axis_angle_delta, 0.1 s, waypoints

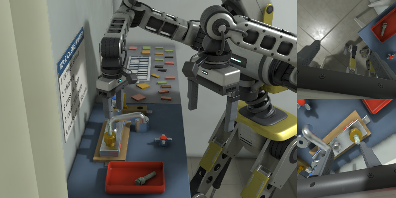R 498 -123 155, 0 -1 -100, 88 47 -1, 58. L 477 292 317, 0 0 -100, 0 -100 0, 110. Base. Camera 1023 858 728, -50 -75 -43, -83 56 0

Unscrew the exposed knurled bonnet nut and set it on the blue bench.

right position: 1.9 0.9 -1.4; rotation: 0.01 -0.02 -1.00 26.0
left position: -0.1 0.0 0.0
base: 0.0 0.0 0.0
